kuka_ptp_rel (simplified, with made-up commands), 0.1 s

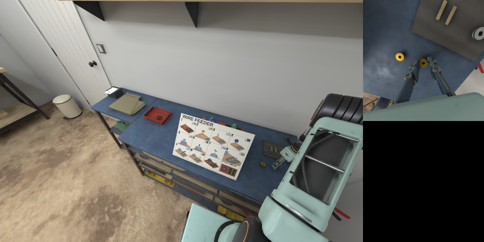R joints 19 57 -14 86 19 39 -78, 524 -264 817, 0 0 -100, 60 -80 0, 26. Torso joints 404. Base. Camera -4 165 1543, 65 26 -71, 37 -93 0

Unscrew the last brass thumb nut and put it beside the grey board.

PTP_REL {A1 0.08, A2 0.40, A3 0.10, A4 -0.15, A5 0.07, A6 -0.22, A7 0.07}
GRIP(0.0)
